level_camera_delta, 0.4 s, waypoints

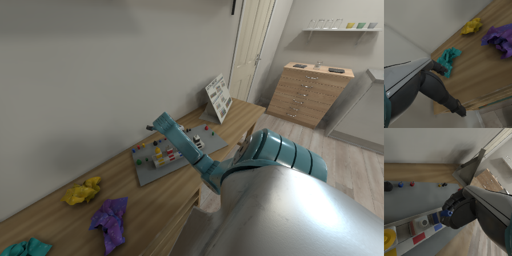R -75 483 502, 0 100 0, 42 0 91, 17, tips 13 32 124, 24 60 124, 6 67 126. L -352 456 -90, 5 100 -3, 86 -6 -50, 96, tips 15 12 123, 21 -106 124, 4 -106 125. Base. Head -60 38. Camera 1370, 0 61 79, 100 0 0

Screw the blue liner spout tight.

R500502500499500500502t500498500i500502500m500501500 L500500500 B500500500
